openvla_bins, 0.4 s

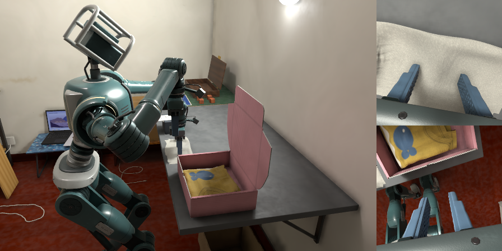R -45 15 955, -1 92 40, 10 39 -91, 30. L -44 110 1381, 0 92 40, 11 40 -91, 60. Base. Camera 666, 0 -92 -40

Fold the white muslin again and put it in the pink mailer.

128 128 128 128 128 128 69 128 128 128 129 128 128 127 128 128 128
